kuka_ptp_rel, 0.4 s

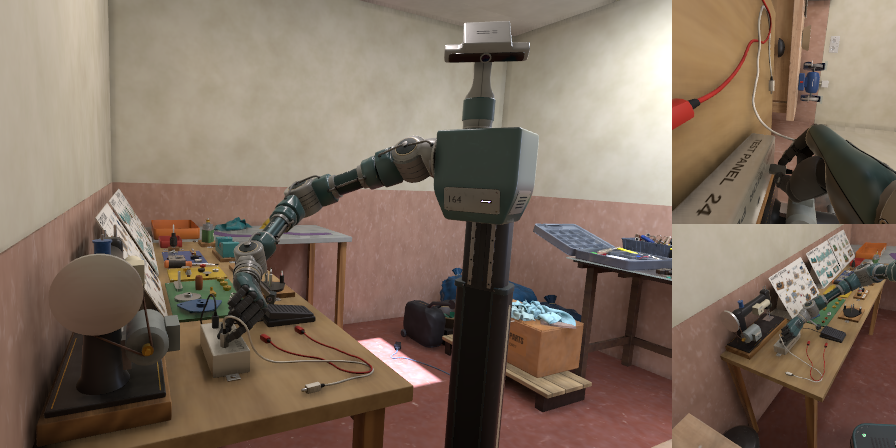R joints 38 65 -65 88 -21 20 21, 592 -253 885, 81 7 -58, 2 99 15, 0, tips 13 37 123, 16 59 125, 7 45 63, -10 43 56, -22 42 51. Torso joints 754. Base. Camera 1064 392 1203, -77 -63 -12, -64 77 4

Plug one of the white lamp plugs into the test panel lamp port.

PTP_REL {A1 6.53, A2 1.20, A3 -6.52, A4 1.46, A5 -5.70, A6 -0.42, A7 4.47}
